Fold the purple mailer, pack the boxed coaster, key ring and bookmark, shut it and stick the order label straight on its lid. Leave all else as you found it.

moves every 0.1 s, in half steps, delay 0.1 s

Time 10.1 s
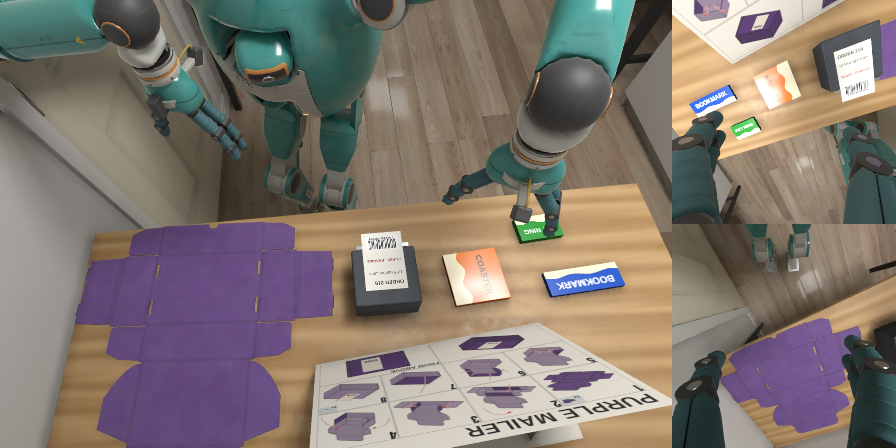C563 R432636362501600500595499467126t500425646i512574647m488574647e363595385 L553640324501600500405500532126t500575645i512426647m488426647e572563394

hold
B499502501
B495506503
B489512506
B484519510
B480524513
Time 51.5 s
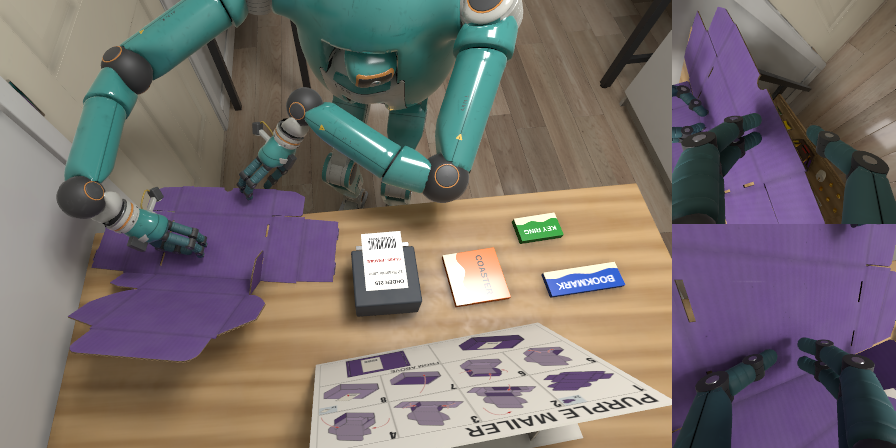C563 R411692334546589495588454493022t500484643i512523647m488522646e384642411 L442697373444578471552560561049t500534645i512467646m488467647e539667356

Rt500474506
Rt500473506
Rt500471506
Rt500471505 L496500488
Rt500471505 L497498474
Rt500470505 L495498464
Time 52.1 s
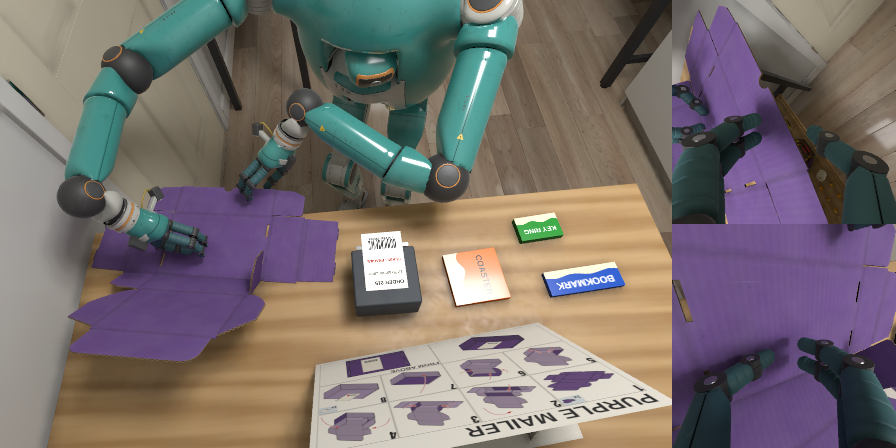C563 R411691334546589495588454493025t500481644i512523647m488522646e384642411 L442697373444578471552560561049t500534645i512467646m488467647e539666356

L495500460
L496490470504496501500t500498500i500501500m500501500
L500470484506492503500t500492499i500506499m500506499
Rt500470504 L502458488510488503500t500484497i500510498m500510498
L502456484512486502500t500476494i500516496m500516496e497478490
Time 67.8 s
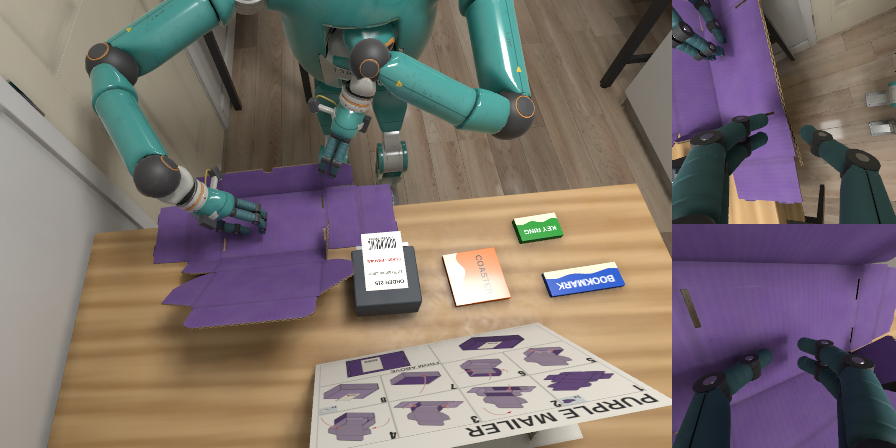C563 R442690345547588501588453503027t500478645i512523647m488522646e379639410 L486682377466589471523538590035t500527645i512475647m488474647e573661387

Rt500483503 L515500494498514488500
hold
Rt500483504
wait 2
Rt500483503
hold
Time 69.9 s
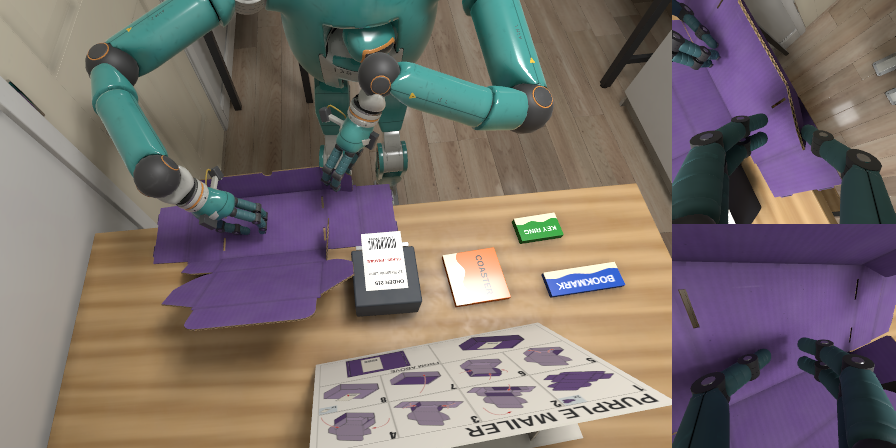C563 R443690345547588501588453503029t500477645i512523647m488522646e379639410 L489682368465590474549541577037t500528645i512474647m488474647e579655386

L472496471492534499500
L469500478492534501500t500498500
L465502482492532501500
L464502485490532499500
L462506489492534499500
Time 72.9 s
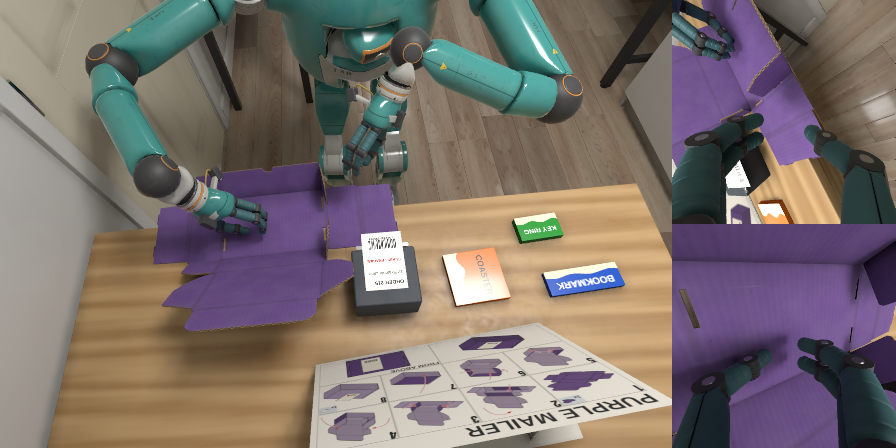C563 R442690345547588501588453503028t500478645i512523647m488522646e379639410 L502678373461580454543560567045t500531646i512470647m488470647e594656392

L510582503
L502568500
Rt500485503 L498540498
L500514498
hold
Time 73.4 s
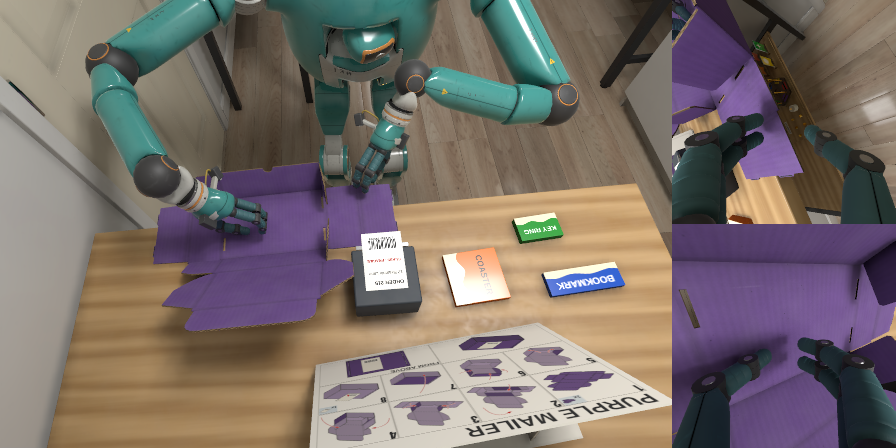C563 R442690345547588501588453503028t500478645i512523647m488522646e379639410 L504696375462580453542560568045t500531646i512470647m488470647e599667400

hold
L500500482
L502500466e505484495
L503500461
L501494464
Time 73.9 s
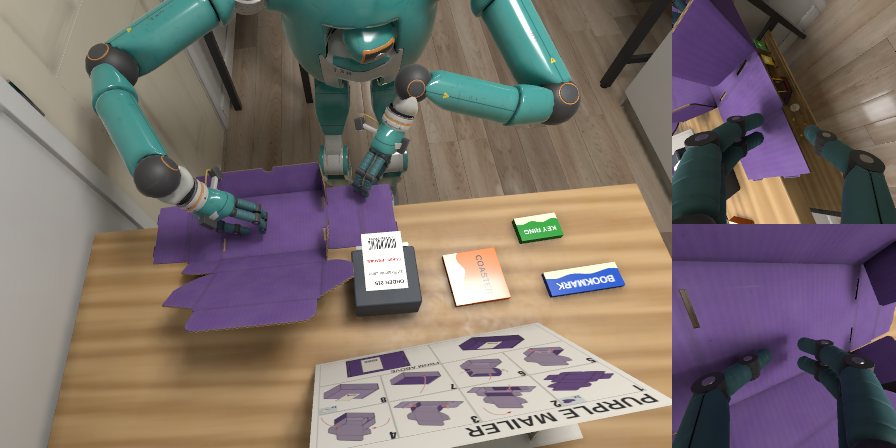C563 R442690345547588501588453503028t500478645i512523647m488522646e379639410 L505696371462580453542560568045t500531646i512470647m488470647e600666399

L497464478496510497500
L491432493489522491500
L480420499485528490500
L470422500485530490500
L460426501487530490500
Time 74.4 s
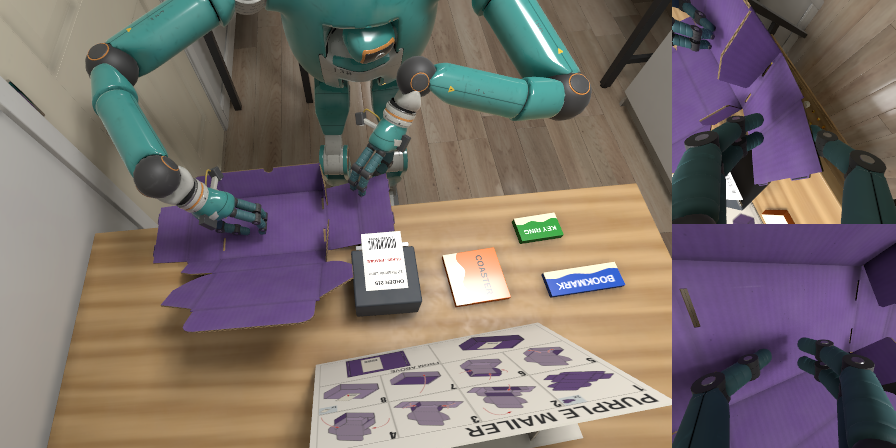C563 R443690345547588500588453503028t500478645i512523647m488522646e379639410 L503684367459578453554562557046t500533646i512470647m488470647e599656395

L452432500487530492500
L444442501485530492500t500498499
L438452502485530492500
L433462499487530496500e449466476
L429470495492528497500t500498500e449472480
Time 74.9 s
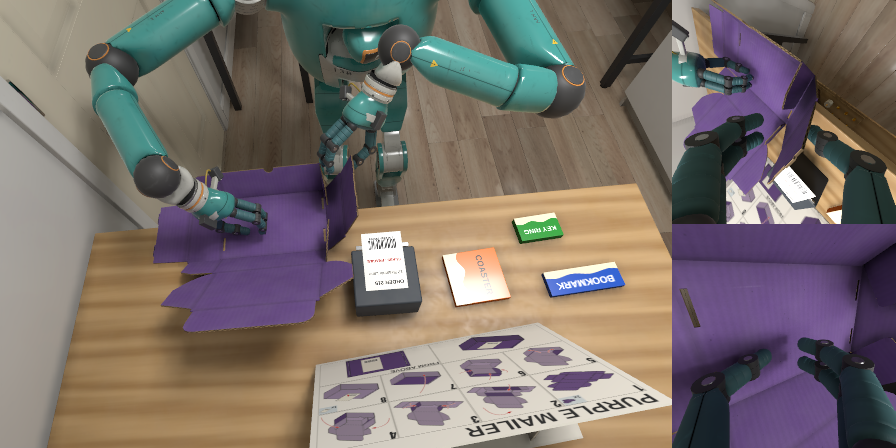C563 R443690345547588500588453503028t500478645i512523647m488522646e379639410 L489667367453576455572563530046t500533645i512470647m488470647e587644386

L422482492496522501500t500498500e443486483
L418496490503518506500
L422516490507514507500t500498500
L438524490507510505500
L494508497502502502500
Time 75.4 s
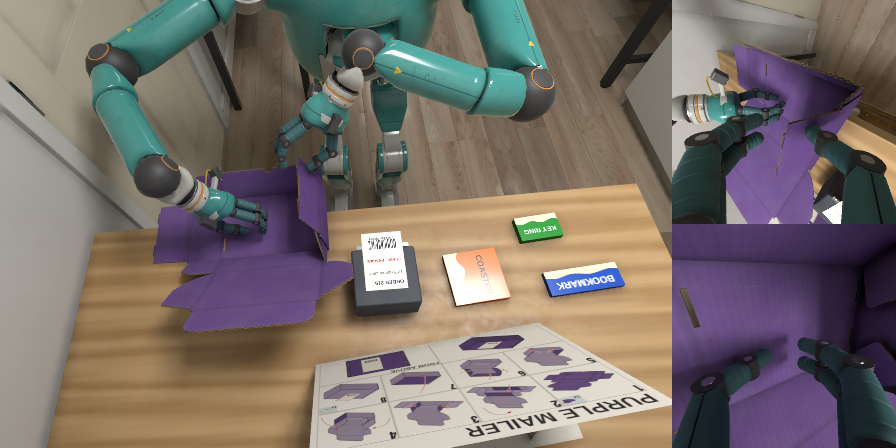C563 R443690345547588500588453503028t500477645i512523647m488522646e379639410 L468664365444574464575564514045t500532645i512470647m488470647e572642382

L551486503496494499500t500498500
L584490507494486497500
L588506509496482497500
L580520514502480498500
L571526521504480499500
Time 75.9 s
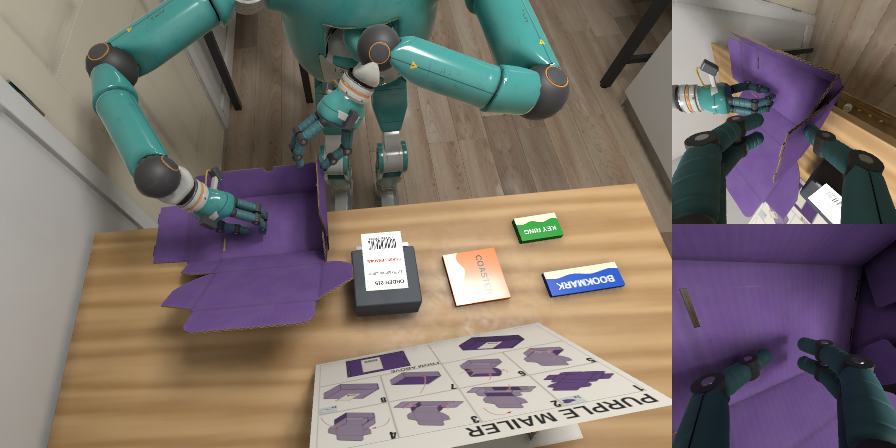C563 R443690345547588500588453503028t500478645i512523647m488522646e379639410 L480664367447574459575564518043t500530645i512470647m488470647e582642384

L560532530508476501500t500501500
L546536542513474504500t500499500m500501500
L528530557511480505500t500496499i500503499m500503499e509518507
L514520565506488501500t500499500i500502500m500502500
L505510542504494499500t500497499i500503499m500503499
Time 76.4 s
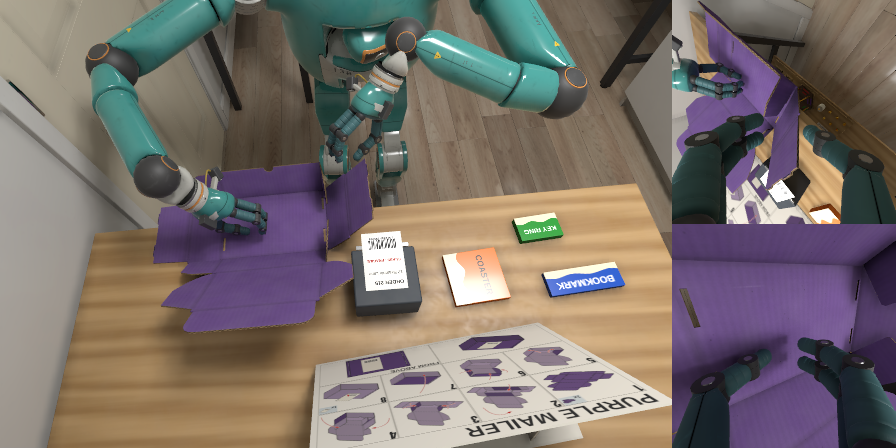C563 R443690345547588500588453503028t500478645i512523647m488522646e379639410 L495671377454576454567563538042t500529645i512470647m488470647e592648388

Lt500501500i500501500m500501500
hold
hold
R501490504 L463466495507522493500t500499501i500502501m500502501
R496462502500498500500t500485504 L429434485515544488500t500496500i500502500m500503500
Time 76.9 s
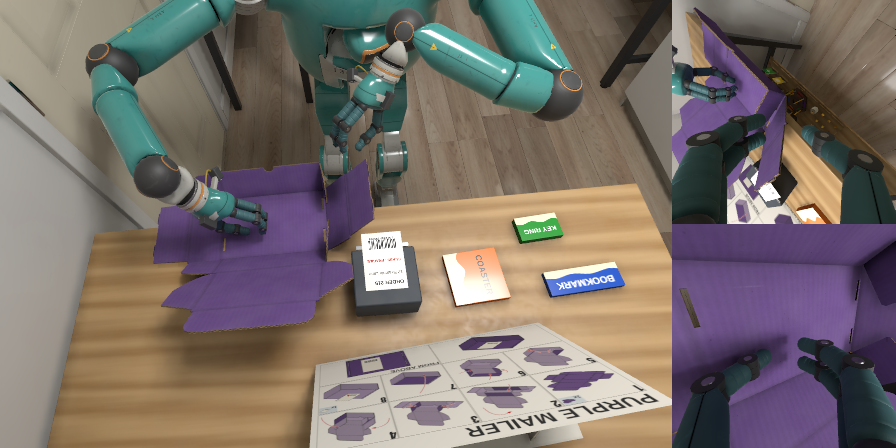C563 R443690345547588500588453503028t500478645i512523647m488522646e379639410 L496673383455577454566563541039t500528645i512472646m488472646e590649388

R476436501485498496500 L420448458515546488500t500498500i500502500
R456422504471496492500t500503499i500503500m500504501 L428484427513538492500t500495499i500504499m500504499
R438422502458492489500t500508498 L434506408511534493500t500487496i500511497m500511497
R424436492450490488500t500509497m500503500 L437514399509532493500t500498500i500501500m500501500
R417478466448492487500e467462575 L439522403509530493500t500492498i500506499m500506499
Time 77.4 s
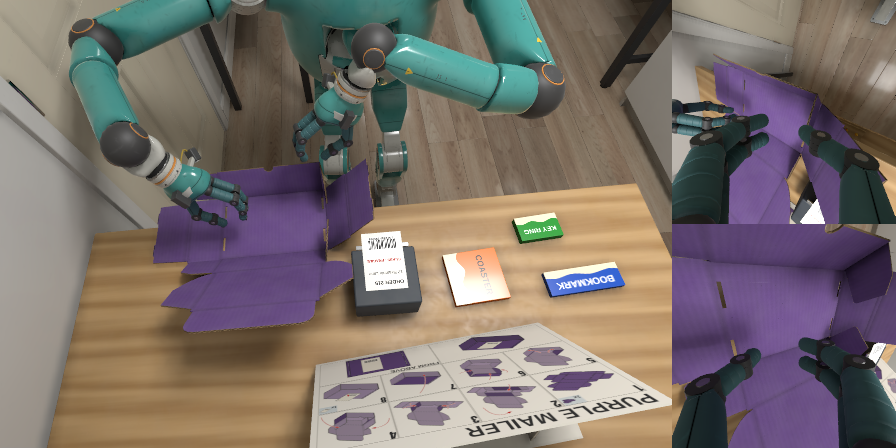C563 R434674345551585485586451516041t500467647i512525647m488525647e371630421 L477664369452586482584551520028t500522644i512477646m488477646e575639382

R416520444448494487500e480496545 L442532413507526495500t500506503i500497502m500496502
R412540431446496487500 L451564436504516498500t500504502
R415542432448496489500 L465596460t500506502
R442526457465498492500 L479596480
R480512484486500498500 L493578493
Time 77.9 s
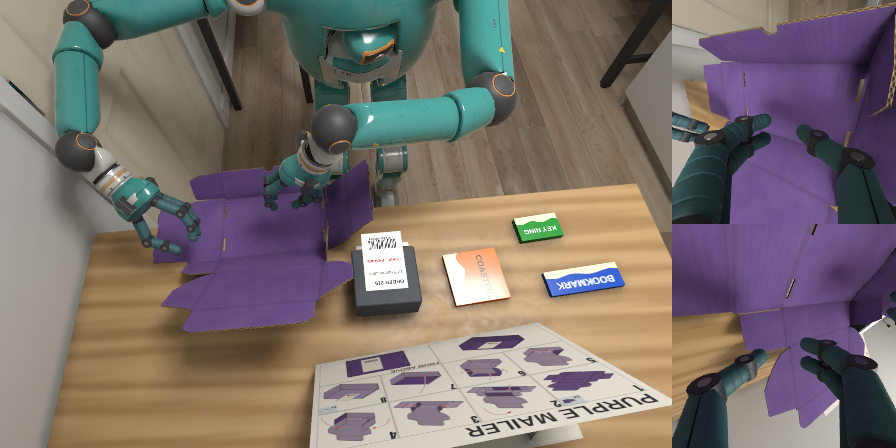C563 R411676330562562451578456543036t500473645i512526647m488526646e366632432 L463678350453588498588547506028t500523646i512478647m488477647e557643381

L500554498
L502536502
L500526500
L500524500
L500518500e501500504
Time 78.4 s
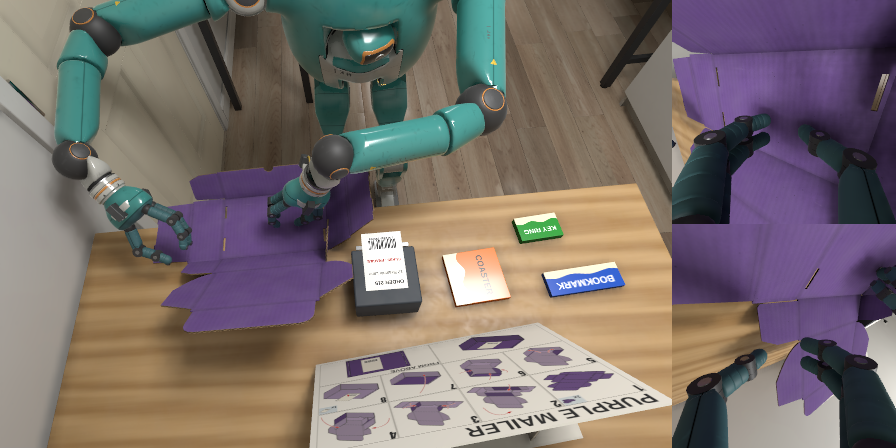C563 R408677328562558447578458546036t500473645i512526647m488526646e366635433 L462692349453588497588547506029t500523645i512477647m488477647e556651383

R500502500 L500516500e498498502
Lt500505502e498504502
Lt500506502
Lt500508503
Lt500509503
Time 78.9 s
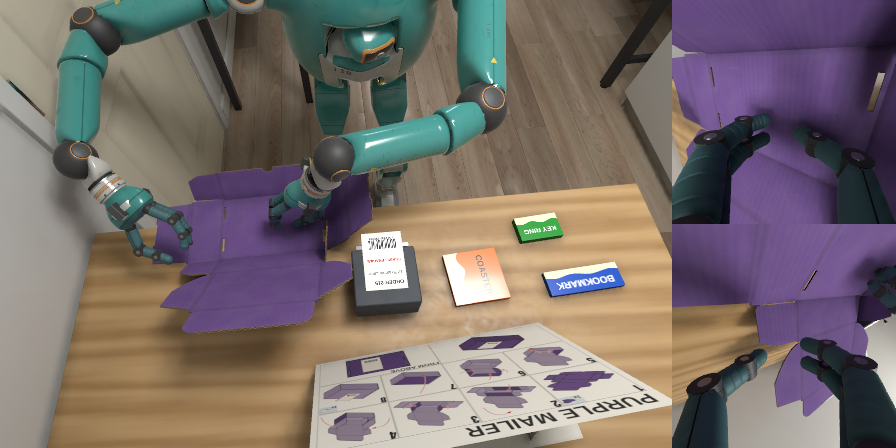C563 R408677328562558447578458546036t500473645i512526647m488526646e366635433 L462693349453588496588547506025t500519643i512477647m488477647e556650383

R499510490 Lt500510504
R498530472500498500500 L498518500t500511504
R503542461 L498520500t500512504
R511540464502498500500 Lt500513504
R519530475 Lt500514504
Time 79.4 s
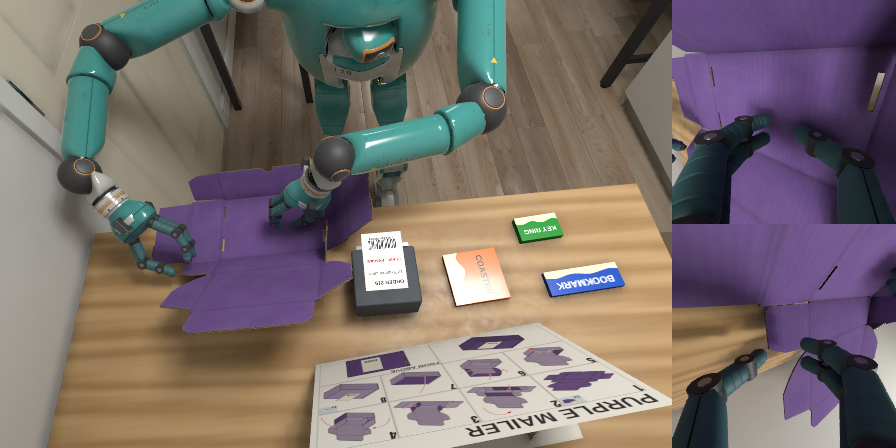C563 R409683322563558448577458547036t500473645i512526647m488526646e368641428 L462693349453588496588547506025t500519644i512477647m488477647e556650383

R529518488 Lt500515505
R532498510504500501500 Lt500516505
R523468537512502502500 Lt500517505
R521452556519502506500 Lt500518504
R536458560525502507500 L498522500t500518504
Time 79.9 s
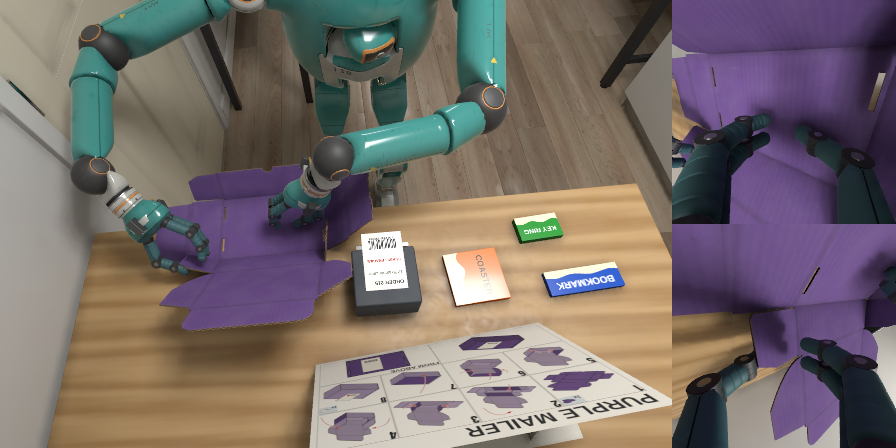C563 R416682326562562452578456544037t500472645i512526647m488526646e369640427 L462693349453588496588547506026t500520644i512477647m488477647e556650383

R555474551527502507500 Lt500519504
R571494537527502505500t500502500 Lt500519504
R579512518529508504500e515498464 Lt500519504
R578530496527516507500 Lt500520504
R568536481523520507500
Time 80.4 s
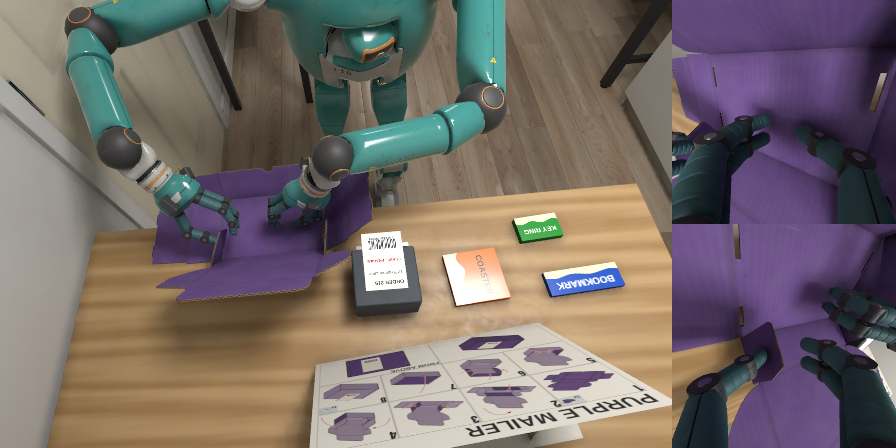C563 R433679337556576466583452528036t500473645i512526647m488526646e369631426 L462692349453588496588547506027t500522644i512477647m488477647e556650383

R549536473519518506500
R518516480 Lt500520504
R484484500494494497500
R453456508483484492500
R431442495477480493500
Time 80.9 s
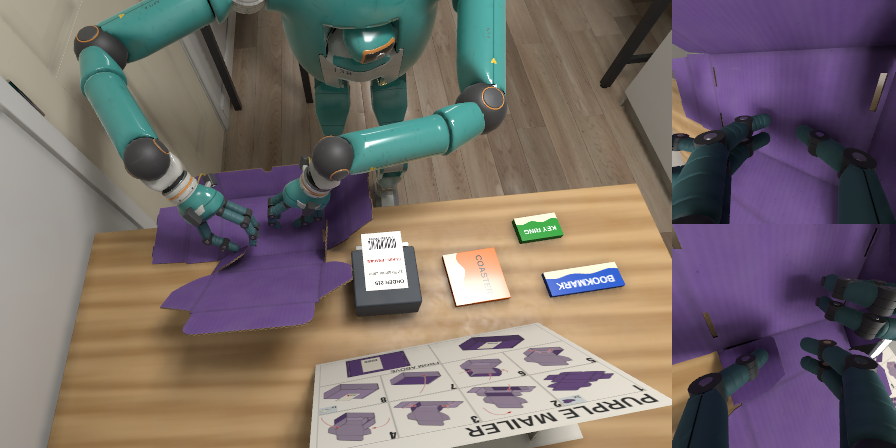C563 R439681334552579468585452520035t500474645i512526647m488526646e373634417 L462692349453588496588547506028t500522644i512477647m488477647e556650383

R427444483479488493500 Lt500520504
R436452488491502493500t500499500
R448460505503516496500
R459466527514524496500
R471478542520530495500
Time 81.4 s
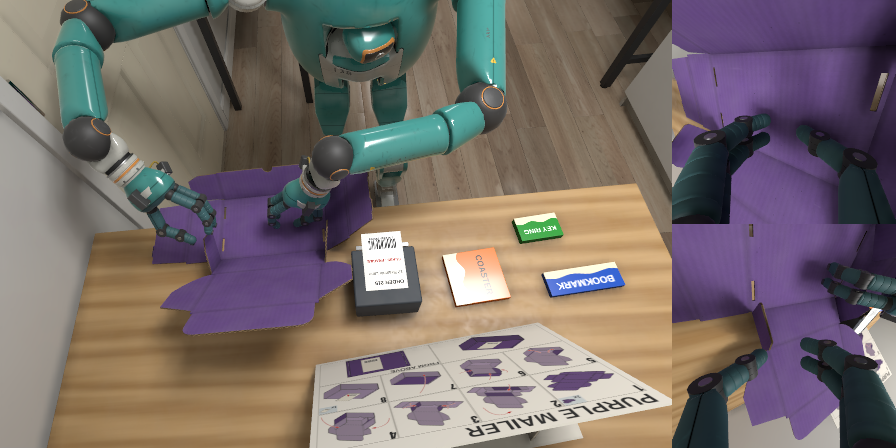C563 R422668334556573461583449524036t500473645i512526647m488526646e368628427 L462692349453588496588547506028t500522644i512477647m488477647e556650383

R482492545522532495500
R488504546522530497500
R490510548524530497500
R490508548524532495500
R490508546522530495500
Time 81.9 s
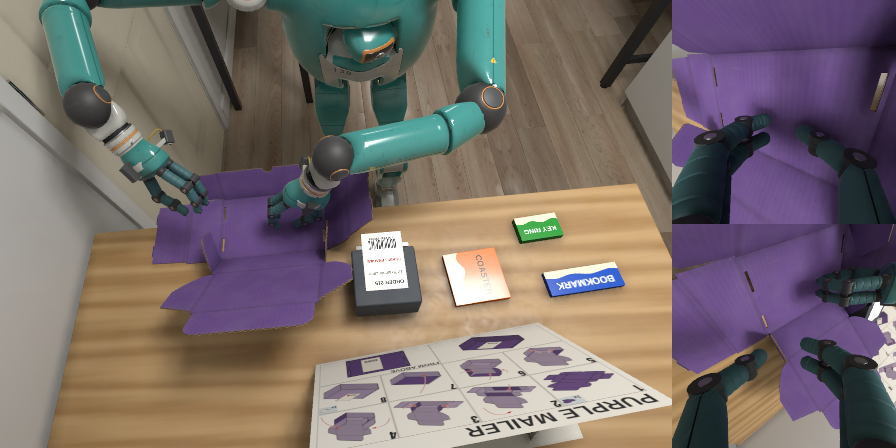C563 R418667347547579462583445488036t500473645i512526647m488526646e366614439 L462692349453588496588547506028t500522644i512477647m488477647e556650383

R490508546522530495500
R490508546522530495500
R488510544522530495500
R485514540524530497500e507472523
R487518538524530495500e507478519
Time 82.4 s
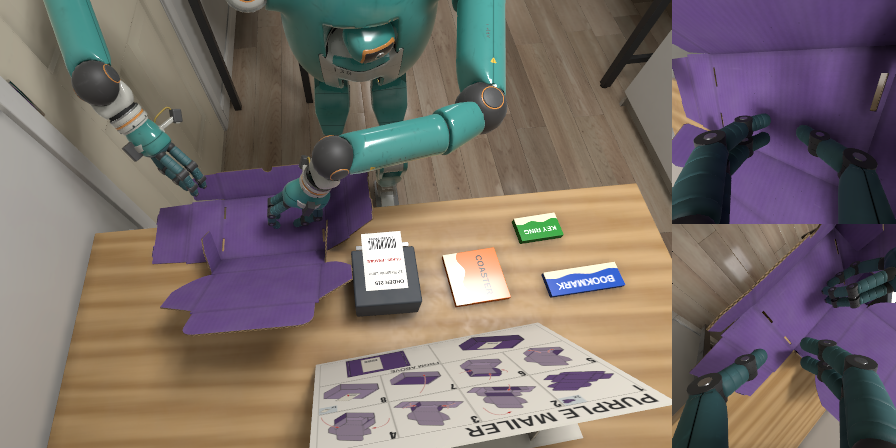C563 R414669360540585466572448454036t500473645i512526647m488526646e368601448 L462692349453588496588547506028t500522645i512477647m488477647e556650383

R485520536522530495500e509478519
R485520536522530497500
R485518536522530497500
R484520532522530495500
R489526524518526496500
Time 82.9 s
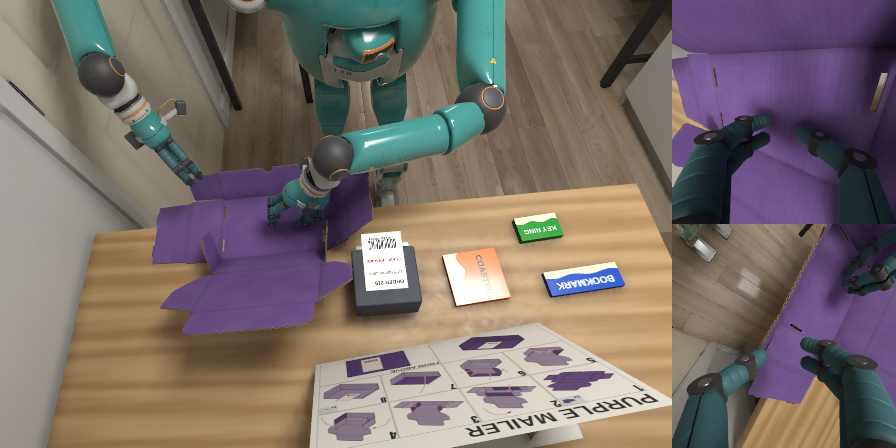C563 R410674371534590473552458426036t500473645i512526647m488526646e371595453 L462692349453588496588547506028t500522644i512477647m488477647e556650383

R495536505514518498500
R500548482
R503540463500494500500
R506512455494480499500
R508490455492470499500
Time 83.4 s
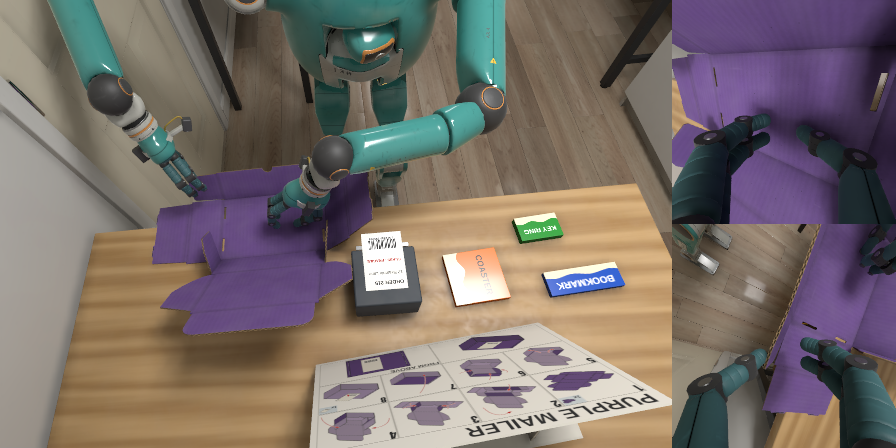C563 R410683368534591477546462420036t500473645i512526647m488526646e368601448 L462692349453588496588547506028t500522644i512477647m488477647e556650383

R510484456492466501500
R515486460492466499500
R522488467492466499500
R527490474492468499500t500502500
R529494478492468499500
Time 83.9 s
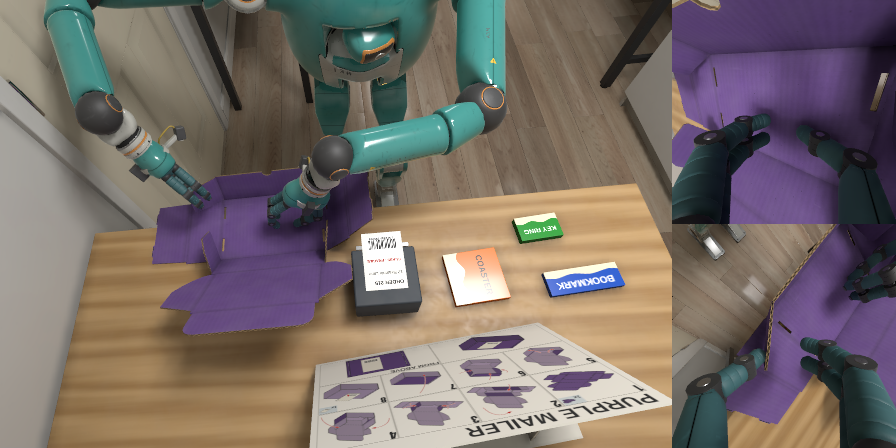C563 R415679359541589482568457441038t500471646i512526647m488526646e366614440 L462692349453588496588547506028t500522645i512477647m488477647e556650383

R532500482492466499500t500503500
R536502485492466499500
R537504489494466499500
R538508497494468499500
R541514503494468501500
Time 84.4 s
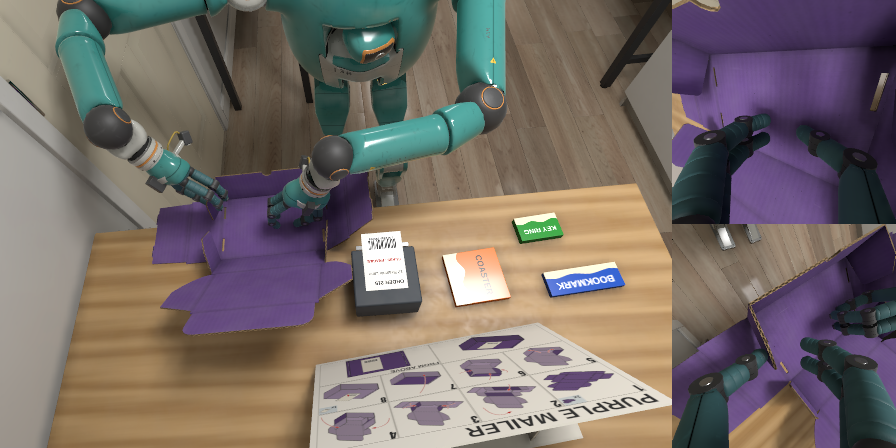C563 R424678356547588490582453469035t500473646i512526647m488526646e367625431 L462692349453588496588547506028t500522644i512477647m488477647e556650383

R543518506496466501500t500501499
R546520512502468500500 Lt500519504
R547526522508468501500
R544526529512470502500
R532524532510476503500t500499500
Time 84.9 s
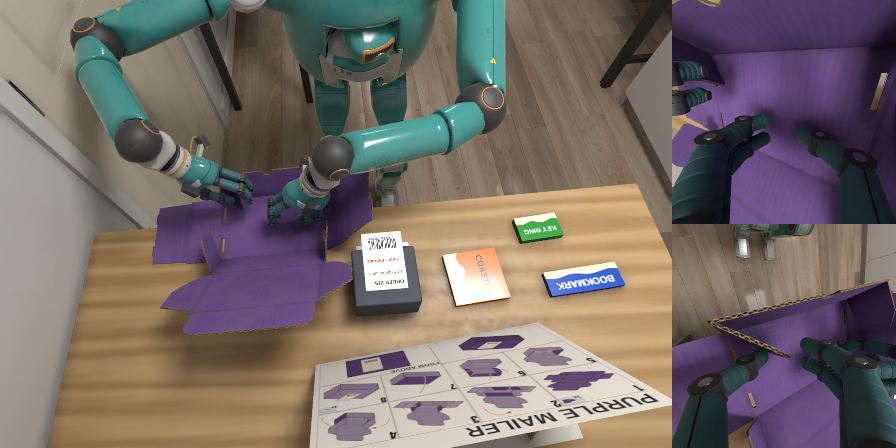C563 R437684360547588505588453495035t500474645i512526647m488526646e370634423 L462692349453588496588547506028t500522644i512477647m488477647e556650383

R512510519
R489490491498508498500e493484511
R472474473494522497500t500499501
R458464473492528497500
R454460484492530499500
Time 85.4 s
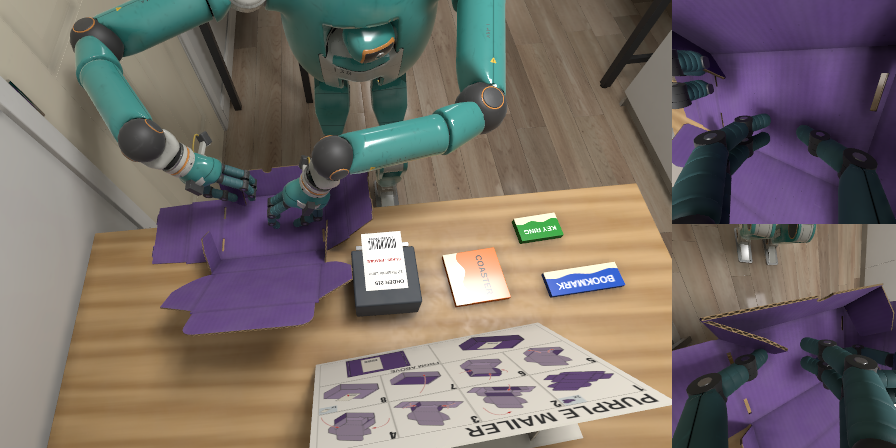C563 R436682361547588504588453493036t500473645i512526647m488526646e371634422 L462692349453588496588547506028t500522644i512477647m488477647e556650383

R453460492496532499500
R456464500500532500500
R458468503504530501500
R452466502504524499500
R437460496504512499500
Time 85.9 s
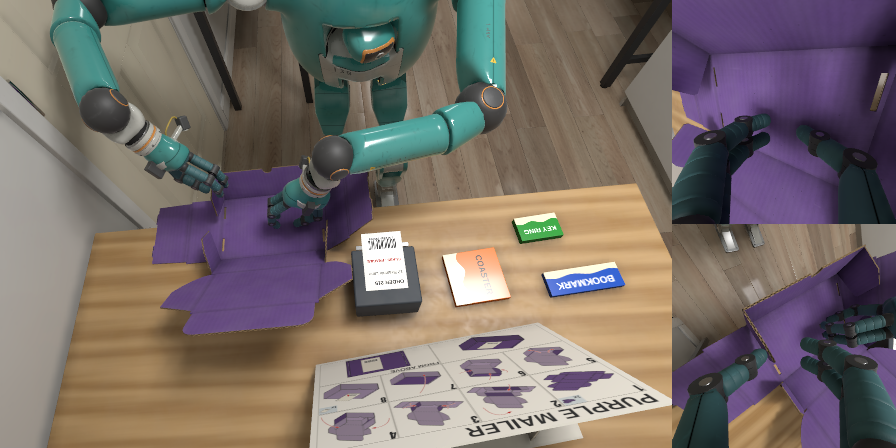C563 R423671360546588489583453469036t500473646i512526647m488526646e366621433 L462692349453588496588547506028t500522644i512477647m488477647e556650383

R441464494
R469484496
hold
hold
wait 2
R499502496
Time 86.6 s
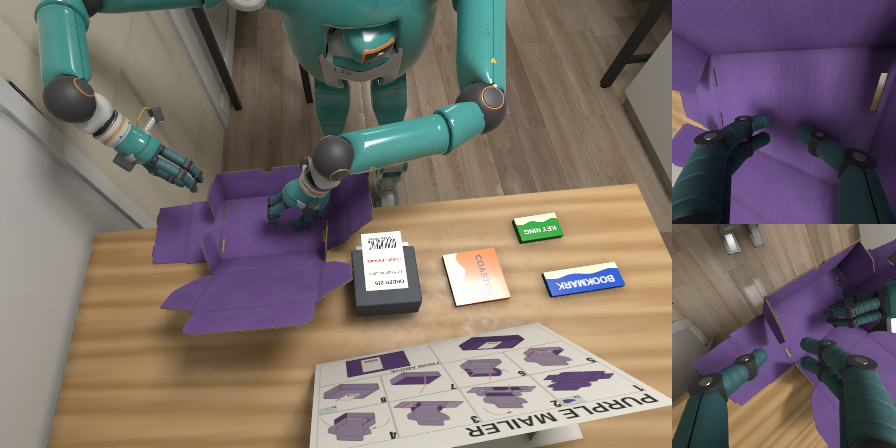C563 R414665359546588489582453466036t500473646i512526647m488526646e366616437 L462692349453588496588547506028t500522645i512477647m488477647e556650383

R499504494
hold
hold
hold
R490500485515516494500
R482500470531532488500
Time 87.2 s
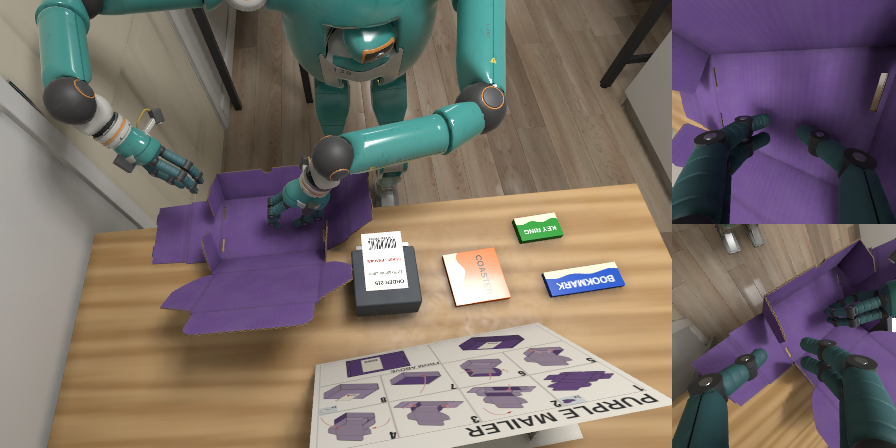C563 R414666359546588489582453466036t500473646i512526647m488526646e366616437 L462692349453588496588547506028t500522645i512477647m488477647e556650383

R481502462537538487500
R481502464537538487500
R481502466537538487500
R480506466537538487500
R483524462537538487500e524524453
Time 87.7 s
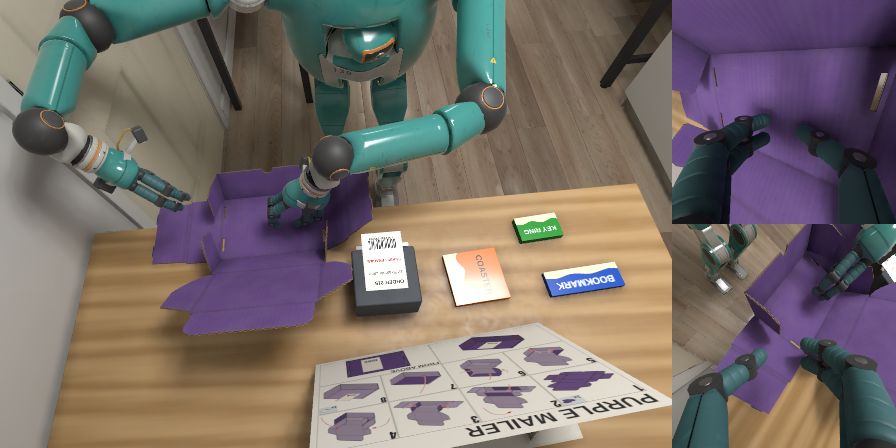C563 R410665351555584500558462428036t500473646i512526647m488526646e370627424 L462692349453588496588547506028t500522645i512477647m488477647e556650383

R487546461537538487500
R491562459539538487500
R493572459537538487500
R493578459537538487500
R491572463533534490500
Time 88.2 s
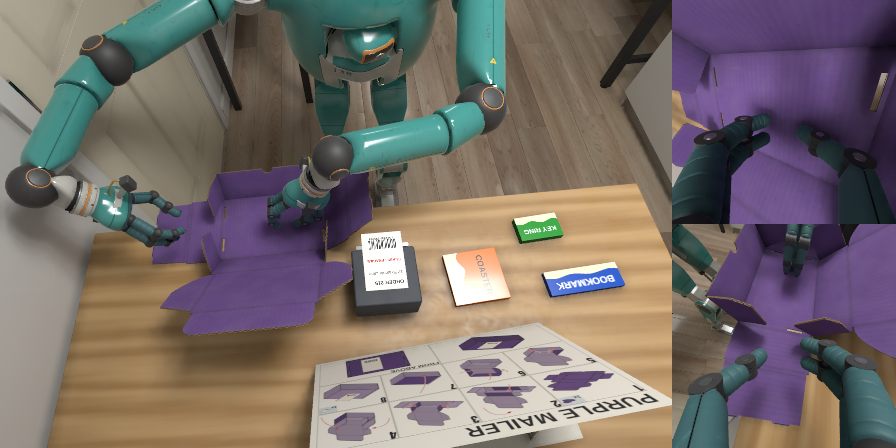C563 R407677340566574507524488404036t500473646i512526647m488526646e378637410 L462692349453588496588547506028t500522645i512477647m488477647e556650383

R495546476521522493500
hold
R498502496
hold
hold
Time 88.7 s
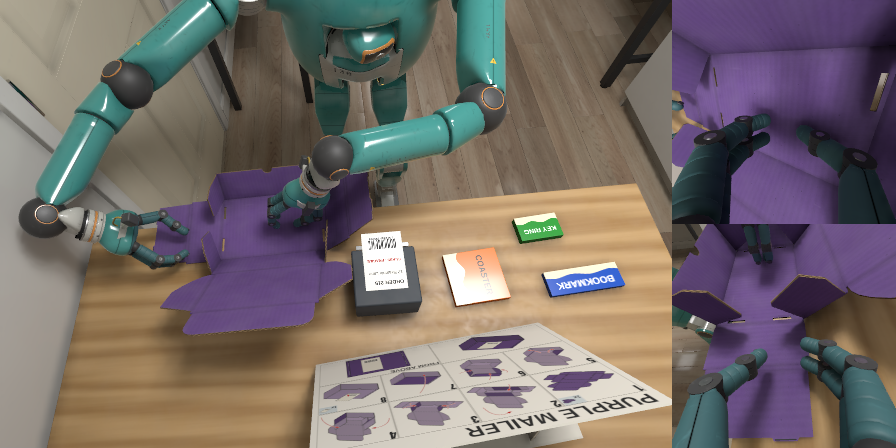C563 R406687336572569508507504400036t500473646i512526647m488526646e386643402 L462692349453588496588547506028t500522645i512477647m488477647e556650383

Ri500501500
Rt500488502i500512502m500512503
Rt500461500i500536500m500538501
Rt500441490i500558492m500562491
Rt500441482i500557486m500561482
Rt500459480i500542483m500540483 Lt500518504
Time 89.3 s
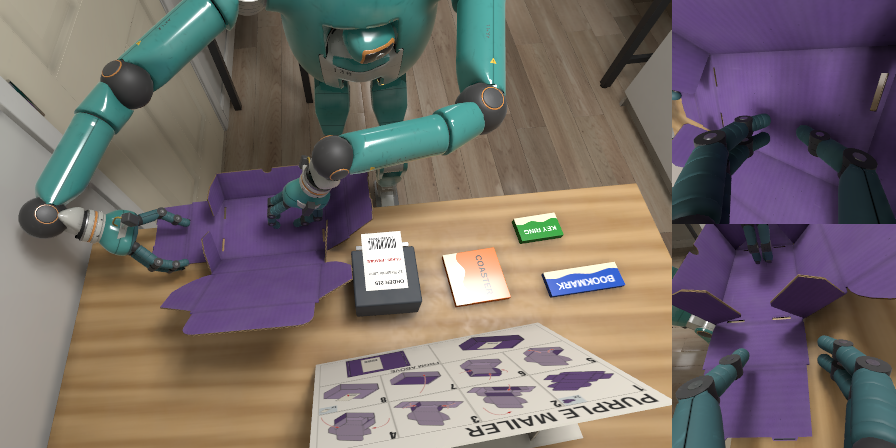C563 R406687335572569508508503400098t500441647i512555649m488557649e386643402 L462692349453588496588547506028t500522645i512477647m488477647e556650383

Rt500478486i500526485m500523486
Rt500490492i500514490m500511492
Rt500493494
hold
Rt500504503i500494503m500495503
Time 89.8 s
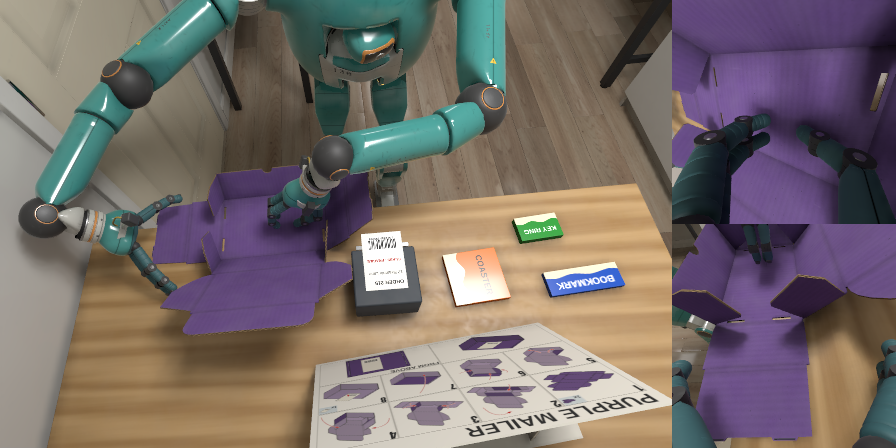C563 R406687335572569508508503400126t500399627i512601629m488601629e386643402 L462692349453588496588547506028t500522644i512477647m488477647e556650383

R504504499500500498500t500512510i500487509m500487509
R508504499501500494500t500501501i500500501m500499501
R508504499501500494500t500505504i500496503m500496503
R510506499501500494500t500503501i500502498m500502498
R510506501503500494500t500507505i500496501m500498501
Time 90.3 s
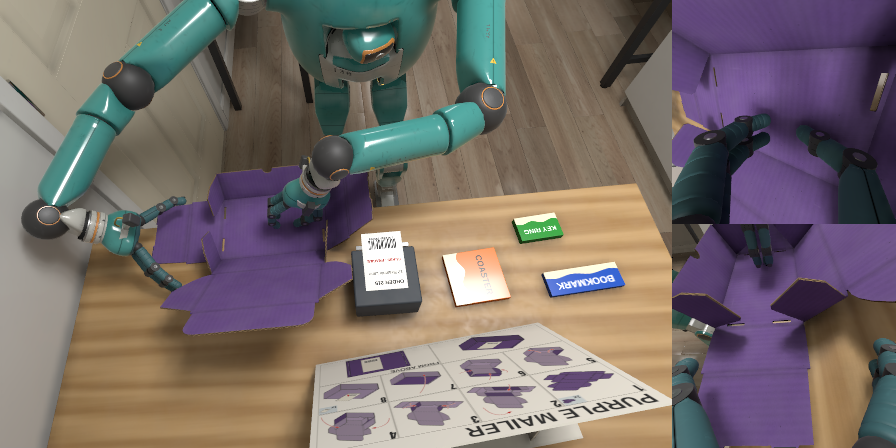C563 R407687336574567508508503400126t500403631i512597633m488596633e386643402 L462692349453588496588547506028t500522644i512477647m488477647e556650383

R510506501503500494500t500499499i500501498m500500499
R508504499501500494500
R508504499501500494500t500493495i500505497m500504498
R510504499501500494500m500504498
R510506499501500494500t500495496i500506497m500505497
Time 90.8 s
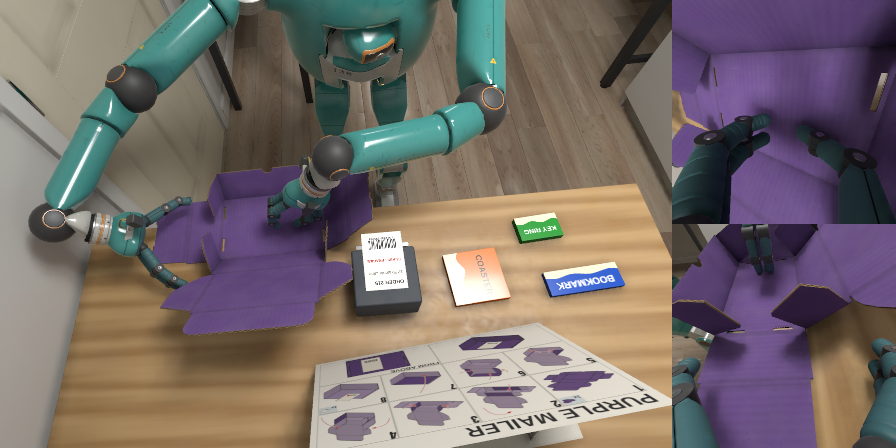C563 R410688336578562509508504400126t500404631i512594633m488596633e387645402 L462692349453588496588547506028t500522644i512477647m488477647e556650383

R510506499501500492500t500496496i500506497m500504497
R510506501501500492500i500504497
R519508504503498492500
R529512504503494490500
R537516505502490488500t500499499
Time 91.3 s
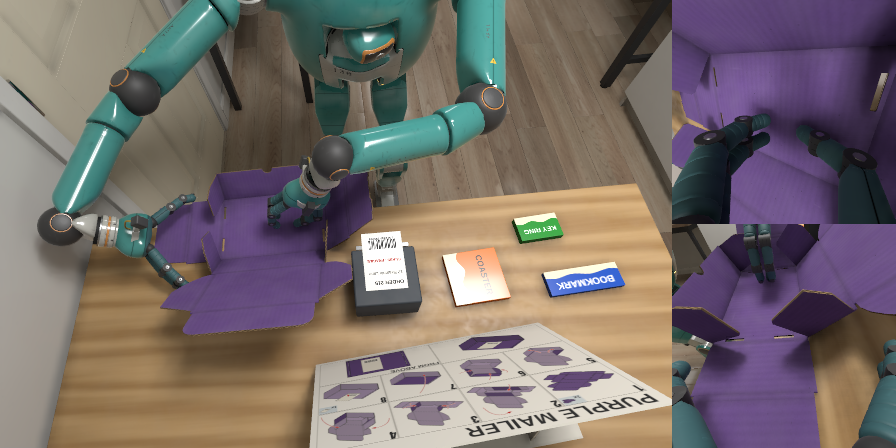C563 R414689337582557510509505401126t500399626i512602629m488602629e388648402 L462692349453588496588547506028t500522645i512477647m488477647e556650383

R541516507500488488500
R541512507501488492500
R533510508500490498500e500502502
R519510520494494503500e471500528
R504512532489498506500
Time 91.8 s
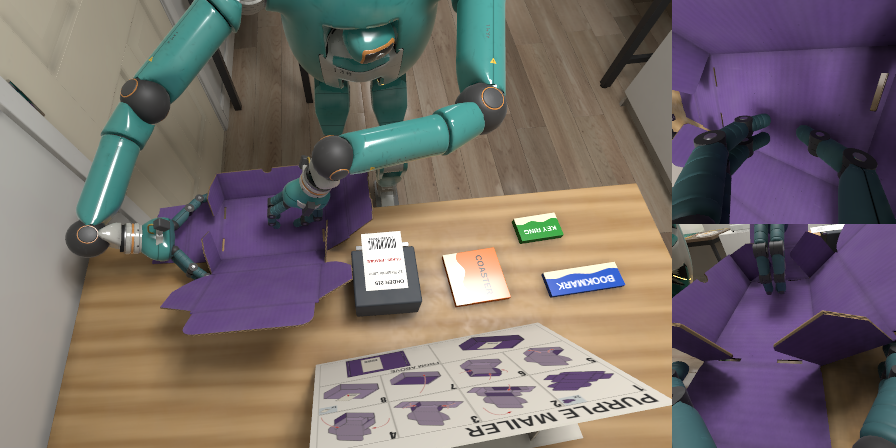C563 R425692339584550519519505402126t500398626i512601629m488602629e391652400 L462692349453588496588547506028t500522644i512477647m488477647e556650383

R497512539487500506500
R501510536487502506500
R517506522493514505500i500501499
R531502508498522500500i500500501
R524496501501514494500t500503502i500498502m500498502
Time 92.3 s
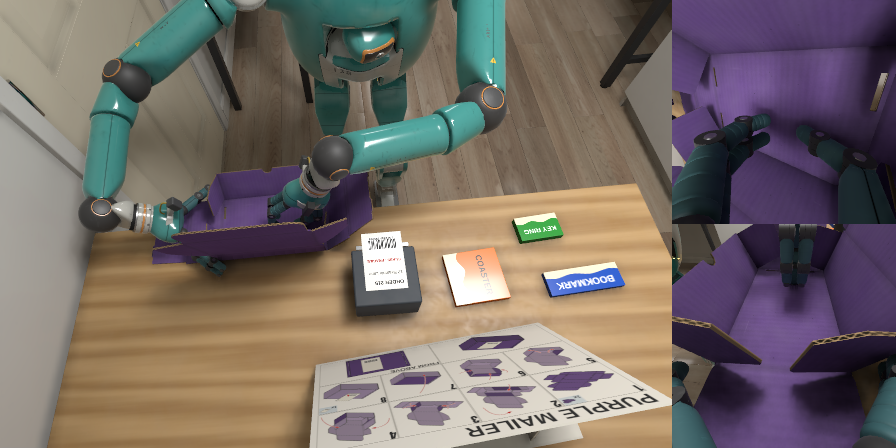C563 R426694348582556510515496401126t500398626i512602629m488602629e377651416 L462692349453588496588547506028t500522644i512477647m488477647e556650383

R512492498503504490500t500504504i500495504m500497503
R505490495504498487500t500504503
R505490493502498488500i500495504
R505488493503498490500t500503502m500498501
R503488494505498489500m500498501
